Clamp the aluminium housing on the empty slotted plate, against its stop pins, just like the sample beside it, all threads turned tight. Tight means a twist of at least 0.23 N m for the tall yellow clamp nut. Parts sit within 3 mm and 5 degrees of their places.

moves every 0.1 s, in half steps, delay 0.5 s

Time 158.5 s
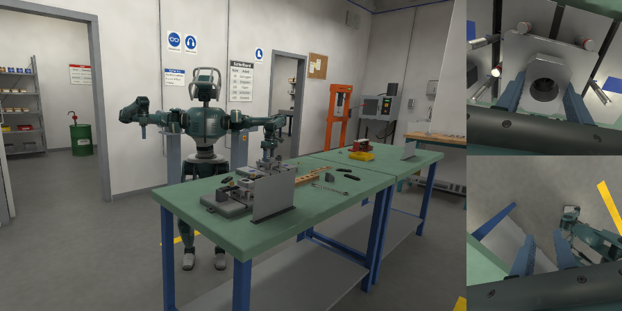C513 R372570656500600500469500595026e325543708 L565605674500600501426500433052e591545744

hold
L500500500500500500514
L500502500
L499504502
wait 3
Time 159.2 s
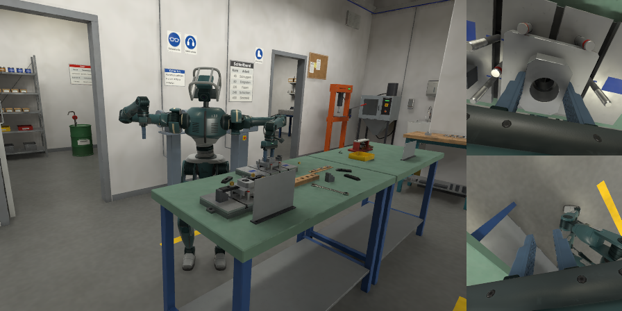C513 R372570656500600500469500595026e325543708 L565605674500600501426500433052e591545744

hold
L500482500
L500458500
L501436498498500499500
L504430498
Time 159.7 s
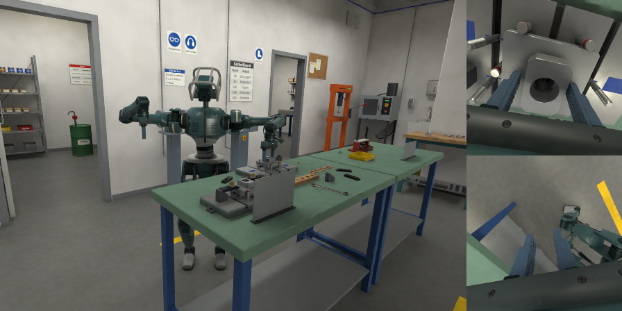C513 R372571656500600500469500595026e325543708 L565605674500600501426500433066e591545744

L510446488
L516468479498500499500
L513486484
hold
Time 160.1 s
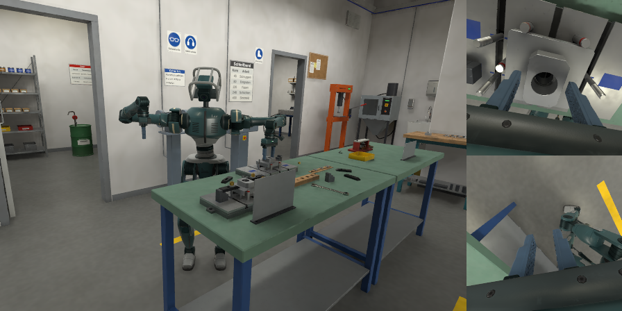C513 R372571656500600500469500595026e325543708 L565599674500600501426500433066e591545744

hold
hold
L500500500 B500500499
B500504492
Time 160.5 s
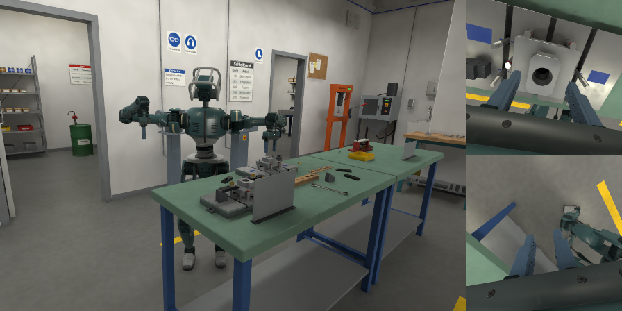C513 R372571656500600500469500595026e325543708 L567590671500600500426500433066e592546742

B500511479
B500520464
B500526451
B500531443
B501532440
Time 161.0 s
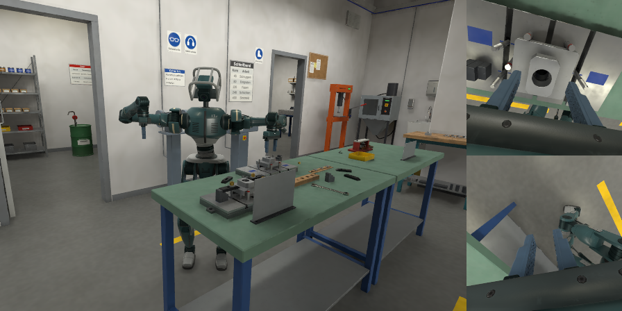C513 R371571656500600500470500595026e325543709 L568589670501600499426500433066e592546741

B501532440
B501528446
B500523455
B500517468
